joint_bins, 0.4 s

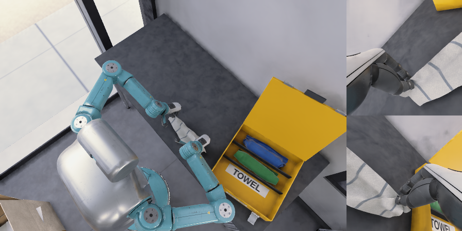R joints 76 36 -79 122 36 -91 79, 482 -105 100, 0 0 -100, 100 3 0, 0, tips 15 38 126, 21 52 126, 4 52 126. L joints 97 39 -101 123 43 -78 90, 485 121 100, 0 0 -100, -100 4 0, 0, tips 17 -36 125, 21 -51 126, 3 -48 126. Torso joints 265. Base. Camera 191 -317 1339, 21 33 -92, 78 -62 -4

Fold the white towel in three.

136 128 135 132 139 120 126 0 128 128 128 128 128 128 128 128 128 135 130 135 132 140 122 124 0 128 128 128 128 128 128 128 128 128 128 128 128 128
